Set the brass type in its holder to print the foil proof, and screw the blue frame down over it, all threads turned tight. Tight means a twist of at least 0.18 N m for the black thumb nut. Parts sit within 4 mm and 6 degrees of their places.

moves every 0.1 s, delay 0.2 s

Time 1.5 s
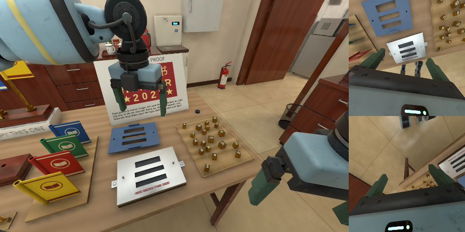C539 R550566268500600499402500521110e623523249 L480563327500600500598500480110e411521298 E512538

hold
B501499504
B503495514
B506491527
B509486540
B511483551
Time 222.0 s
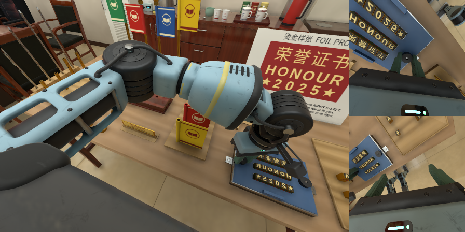C549 R610573246500600500575500434110e637536176 L556608293500600500401500510025e482543311 E523549

L501500500500551500500
L501500500500551499500
L500500500500551499500
L500500501500550499500
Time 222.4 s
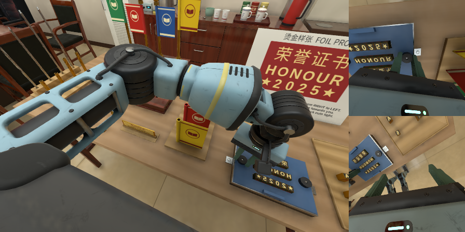C549 R610573246500600500575500434110e637536176 L556608293500600500444500583025e482544311 E523549

L501500500500550500500
L501500500500551499500e500498500
L501500500499551499500
L501500500500551500500
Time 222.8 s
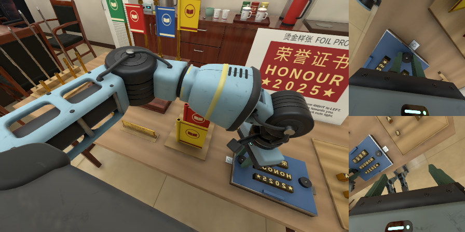C549 R610573246500600500575500434110e637536176 L556608293500600500518500598025e482545311 E523549

L501499500500551500500
L501499500499551500500
L501499500499551500500
L501499500500551500500
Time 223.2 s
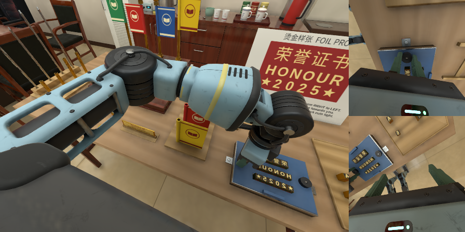C549 R610573246500600500575500434110e637536176 L556608293500600500582500557025e482545311 E523549

L501499500499551500500
L501499500499551500500
L500499500500550500500
L500499500500550499500
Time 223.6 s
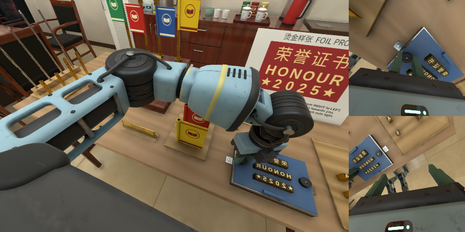C549 R610573246500600500575500434110e637536176 L556608293499600500600501493025e482546311 E523549

L501499500500551500500
L501499500500551500500
L501499500499551499500
L500499500500551500500e500497500
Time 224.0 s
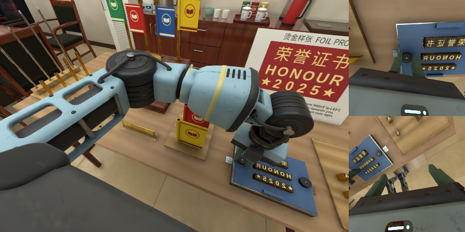C549 R610573246500600500575500434110e637536176 L556608293500600500559501419025e482547311 E523549

L500499500500551500500
L500499500499547499500
L500499500500529500500
L500499500500510500500
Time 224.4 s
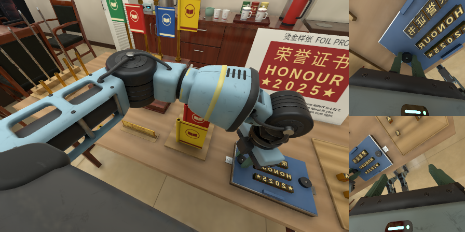C549 R610573246500600500575500434110e637536176 L556608293500600500497500400025e482547311 E523549

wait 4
L500498501
hold
hold
L500498501500500500511
hold
L500499500
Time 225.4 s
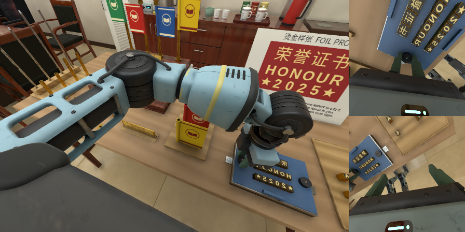C549 R610573246500600500575500434110e637536176 L556608293500600500488500401025e482547311 E523549

hold
L500501499500489500500
L500500500500468500500
L500500500500454500500
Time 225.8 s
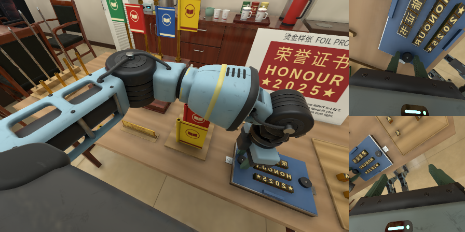C549 R610573246500600500575500434110e637536176 L556608293500600500491500400036e482547311 E523549

L500500500500450500500
L500500500500449500500
L500500500500449500500e500497500
L500500500500449500500
